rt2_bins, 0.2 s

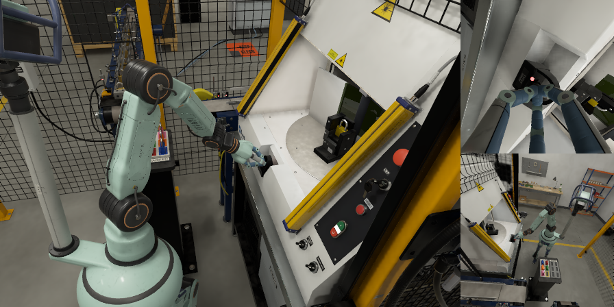R 363 -369 115, 31 -70 -65, 26 -60 76, 0, tips 0 -5 146, 4 4 146, -5 3 146. Base. Camera -564 -414 929, 75 14 -64, 20 -98 2

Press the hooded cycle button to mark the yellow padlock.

0 123 140 145 126 128 128 163 128 129 127 128 128 127 128 128 127 128 128 128
